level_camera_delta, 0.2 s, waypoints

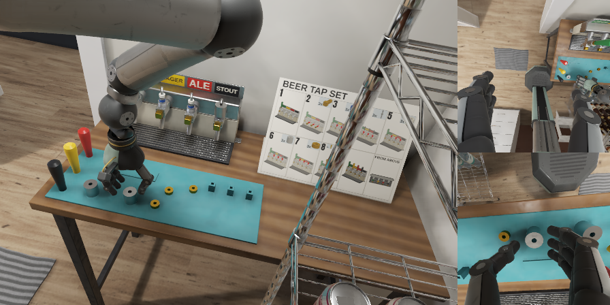R -184 614 531, 0 100 -1, -98 1 18, 46, tips 0 -33 145, 23 31 147, 0 31 147, -23 31 146. L -572 128 760, 0 100 0, 98 0 -17, 126, tips 0 76 145, 23 -74 147, 0 -74 147, -23 -74 147. Base. Camera 671, 8 66 75, 99 -12 0

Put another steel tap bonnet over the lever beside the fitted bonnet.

R500501501500500500501t500500500i500500500m500500500r500500500 L500500500 B500500500
